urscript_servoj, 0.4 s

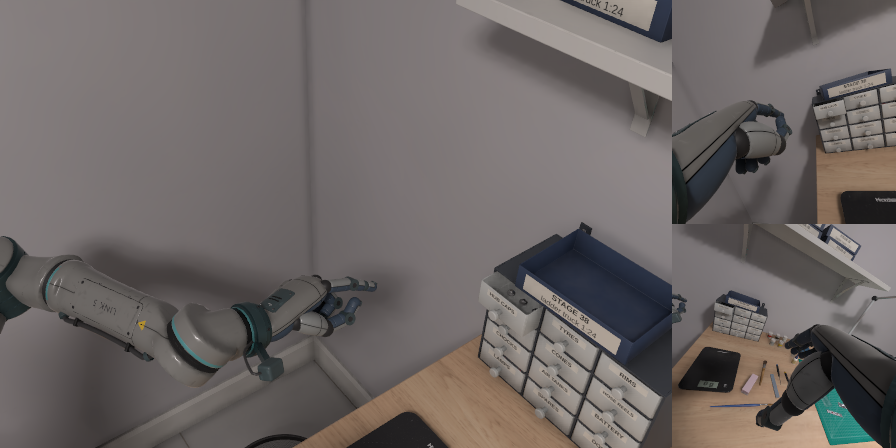R joints 151 49 78 114 75 80 -130, 465 -39 1125, 27 32 -91, 96 2 29, 93, tips 15 -10 122, 21 103 119, 4 105 123, -13 105 119, -28 101 98. L joints 126 71 69 117 -118 -90 128, 620 326 993, 64 6 -76, -55 -65 -52, 0, tips 33 -78 95, 29 -111 116, 5 -29 74, -8 -26 68, -19 -28 64. Torso joints 617. Camera 482 -291 1677, 15 76 -63, 98 -20 0
servoj([2.6345, 0.8472, 1.3662, 1.9850, 1.3034, 1.4023, -2.2631]) # right
rq_move(0) # right
set_thumb([0.015, -0.010, 0.122]) # right
set_index([0.021, 0.103, 0.119]) # right
set_middle([0.004, 0.105, 0.123]) # right
set_ring([-0.013, 0.105, 0.119]) # right
set_little([-0.028, 0.101, 0.098]) # right
servoj([2.1992, 1.2363, 1.2016, 2.0399, -2.0523, -1.5664, 2.2424]) # left
rq_move(255) # left
set_thumb([0.033, -0.078, 0.095]) # left
set_index([0.029, -0.111, 0.116]) # left
set_middle([0.005, -0.029, 0.074]) # left
set_ring([-0.008, -0.026, 0.068]) # left
set_little([-0.019, -0.028, 0.064]) # left
set_torso([0.617])

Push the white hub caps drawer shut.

servoj([2.6337, 0.8478, 1.3665, 1.9849, 1.3042, 1.4014, -2.2633]) # right
servoj([2.0279, 0.9903, 1.1049, 1.7728, -2.3767, -1.4089, 2.4474]) # left
set_index([0.029, -0.110, 0.116]) # left
set_middle([0.005, -0.029, 0.075]) # left
set_ring([-0.008, -0.026, 0.069]) # left
